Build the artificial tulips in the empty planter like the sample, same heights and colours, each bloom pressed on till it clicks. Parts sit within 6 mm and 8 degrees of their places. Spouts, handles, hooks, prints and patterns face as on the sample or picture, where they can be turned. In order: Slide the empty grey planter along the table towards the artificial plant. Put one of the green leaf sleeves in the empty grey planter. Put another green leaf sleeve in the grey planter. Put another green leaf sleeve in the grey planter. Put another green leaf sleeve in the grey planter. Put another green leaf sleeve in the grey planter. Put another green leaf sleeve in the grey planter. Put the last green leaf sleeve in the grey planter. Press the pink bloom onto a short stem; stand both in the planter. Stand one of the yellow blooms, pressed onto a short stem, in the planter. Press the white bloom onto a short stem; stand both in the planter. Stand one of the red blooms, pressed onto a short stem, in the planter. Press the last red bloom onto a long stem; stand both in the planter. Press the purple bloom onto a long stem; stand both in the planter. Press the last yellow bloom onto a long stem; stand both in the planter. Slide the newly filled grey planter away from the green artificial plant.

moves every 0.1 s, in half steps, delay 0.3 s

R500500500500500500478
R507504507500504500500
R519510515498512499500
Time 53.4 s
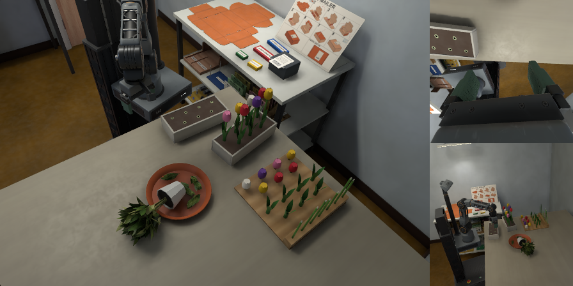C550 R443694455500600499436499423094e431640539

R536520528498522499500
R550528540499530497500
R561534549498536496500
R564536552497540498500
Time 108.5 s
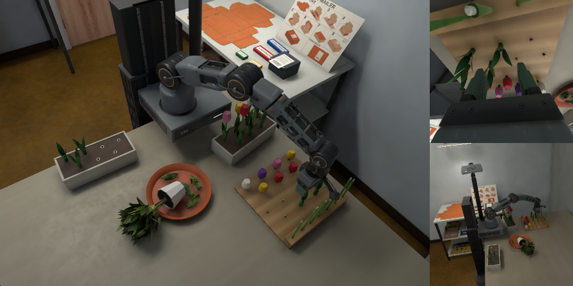C550 R596734396500600500421500439057e533655444

R500534500498500499500
R500522500
hold
hold
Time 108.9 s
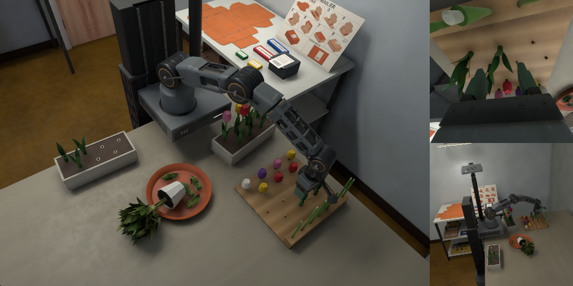C550 R596740396500600500421500439057e534659443

R500498500500500500486
hold
hold
hold
hold
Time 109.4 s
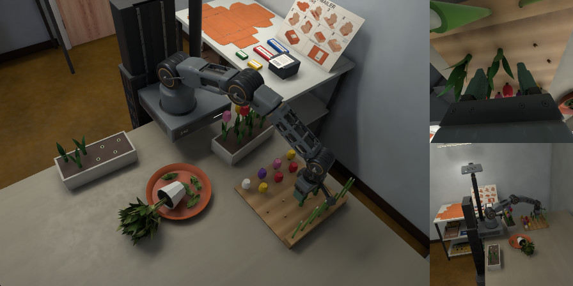C550 R596743396500600500421500439057e534660443

hold
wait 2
R499480502
R494460500
R476448503500496500500
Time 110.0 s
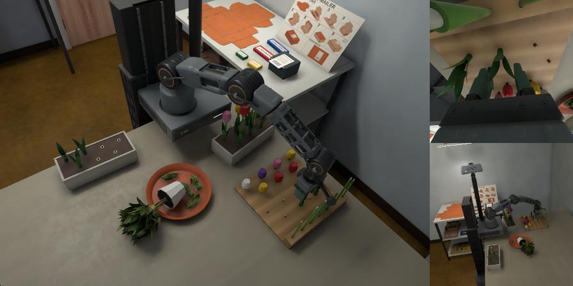C550 R596743396500600500421500439045e534660443

R452450506500492500500
R423456513500488500500
R401464517500488500500
R389472518502488501500
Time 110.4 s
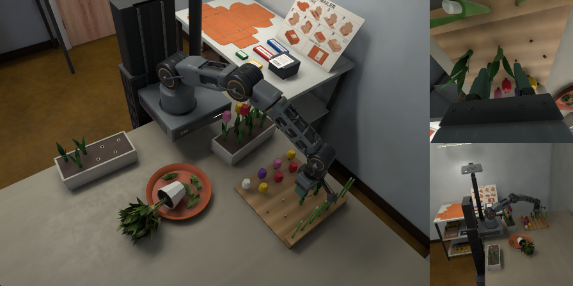C550 R594736396500600500421500438045e532654444

R387476518502486501500
R388482520500486500500
R387484519500486500500
R387486519502486501500
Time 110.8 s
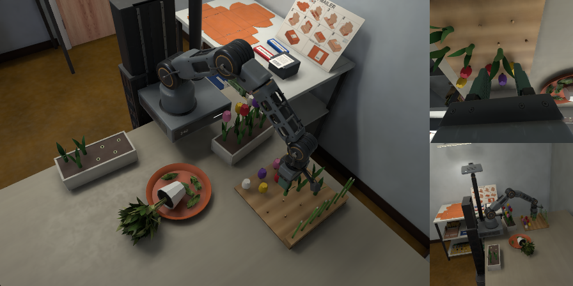C550 R578729399501600500426500433045e521634447

R387488519502486501500
R385488520499486502500
R384488519499486502500
R385490517500486500500
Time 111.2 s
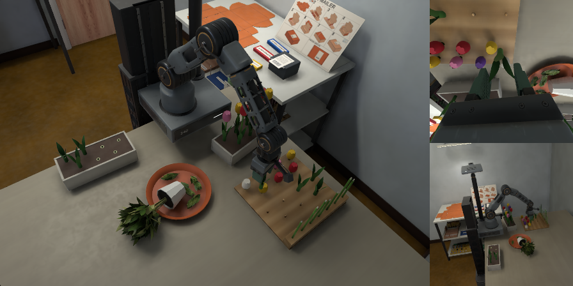C550 R554725403501600500433500426045e508621452

R387492518502488501500
R387492518502488501500
R387492518500486503500
R385494517499486502500
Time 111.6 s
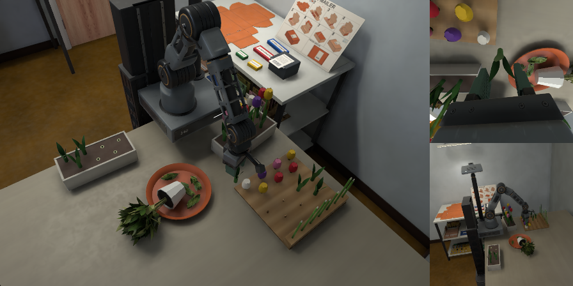C550 R531723407501600500441500419045e495612458

R385494517500486500500
R387494518500486500500
R387494518499486502500
R385496517500486503500
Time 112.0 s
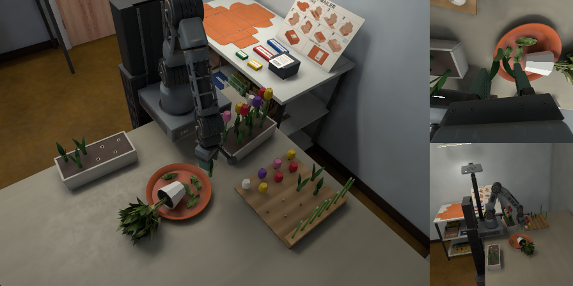C550 R504721412501600500450500413045e484608464

R385496517502486501500
R385496517502486501500
R385496517499486502500
R385498517499486502500
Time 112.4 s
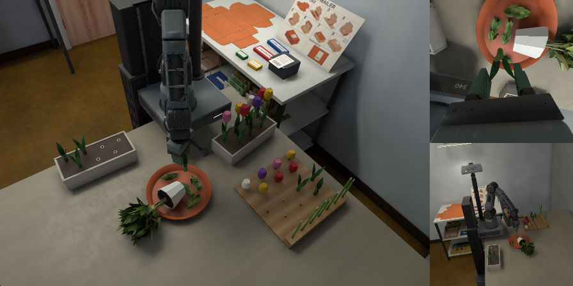C550 R480720416501600500459500409045e475605470

R385498517500488503500
R383498516502488501500
R383498516502486501500
R382500517499486502500
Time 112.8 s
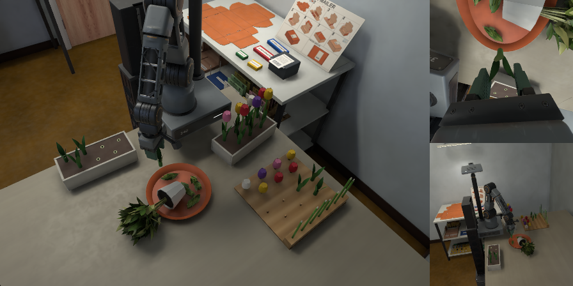C550 R456719420501600499469500405045e470605473

R382500517499486502500
R382502517502486501500
R382504517502486501500
R383506516500486503500
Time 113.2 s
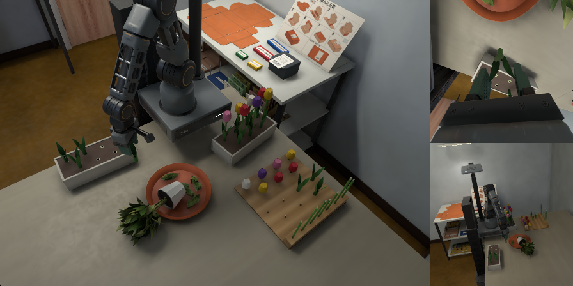C550 R435719424501600500477500403045e463606471

R392508515499488502500
R413512512500490500500
R440514509502492501500
R469510502
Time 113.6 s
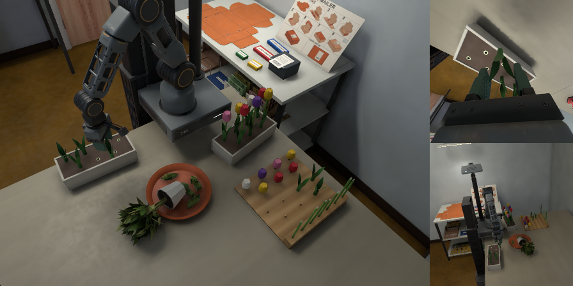C550 R412720428501600500486500401045e452609468

hold
hold
R500500500
hold
